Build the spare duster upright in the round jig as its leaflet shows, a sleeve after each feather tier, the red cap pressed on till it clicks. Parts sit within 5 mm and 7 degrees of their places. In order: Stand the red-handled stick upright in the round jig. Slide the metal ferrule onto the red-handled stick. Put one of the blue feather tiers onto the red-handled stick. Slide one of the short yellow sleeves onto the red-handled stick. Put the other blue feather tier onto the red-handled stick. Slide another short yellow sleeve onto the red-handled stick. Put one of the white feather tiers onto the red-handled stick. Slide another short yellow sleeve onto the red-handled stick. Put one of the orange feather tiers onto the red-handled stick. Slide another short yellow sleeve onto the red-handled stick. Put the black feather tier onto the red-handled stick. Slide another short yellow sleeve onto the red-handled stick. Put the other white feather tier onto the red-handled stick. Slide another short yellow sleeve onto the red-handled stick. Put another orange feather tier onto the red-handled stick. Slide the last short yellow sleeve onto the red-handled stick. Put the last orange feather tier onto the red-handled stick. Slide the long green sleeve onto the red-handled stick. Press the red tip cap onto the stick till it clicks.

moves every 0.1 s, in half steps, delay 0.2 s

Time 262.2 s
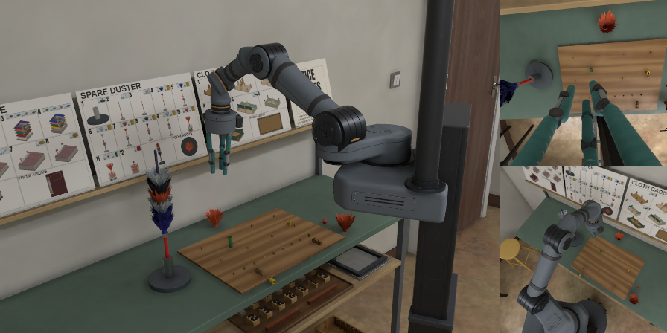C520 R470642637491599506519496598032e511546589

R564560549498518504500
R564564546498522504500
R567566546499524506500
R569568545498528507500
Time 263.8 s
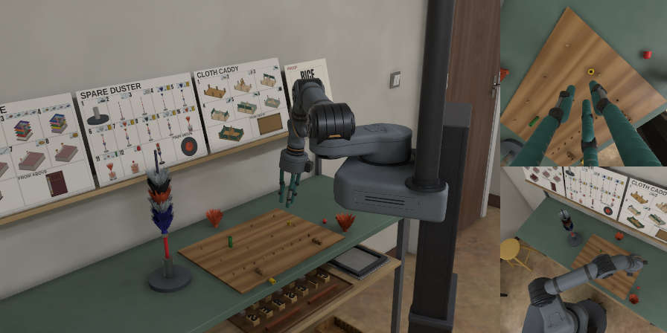C520 R528690674485599508584508553032e541578624

R512512509
R505506503500502500500
hold
hold
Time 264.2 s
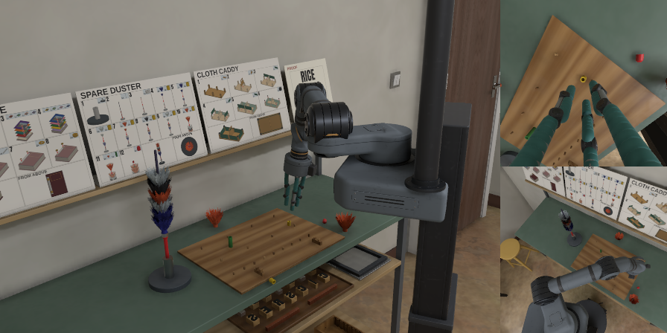C520 R531694676487599508587508549032e542581626

hold
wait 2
R497514502
R495530504
R491552505
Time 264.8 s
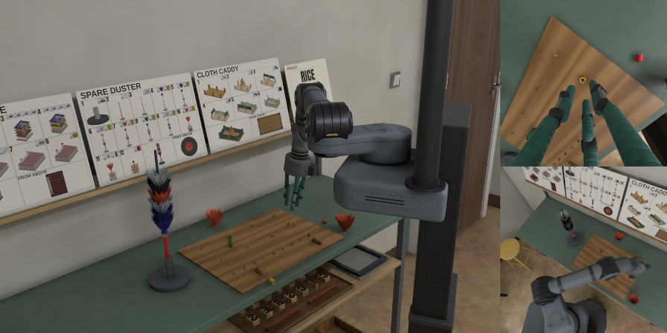C520 R531694676487599508587508549032e542582627

R487568506
R488566507
R491554507
R494536502e499540498
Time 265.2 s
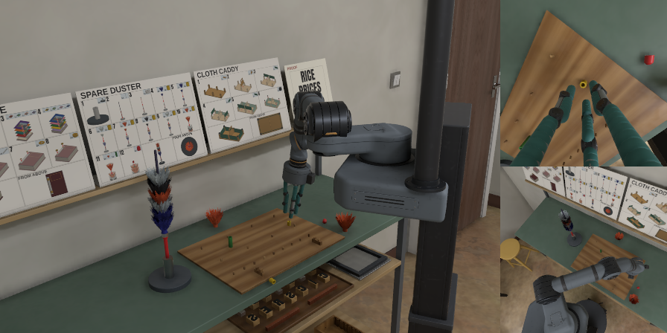C520 R528706677487599507587508549032e540593630

R497520500
R499508498
R498502501
hold
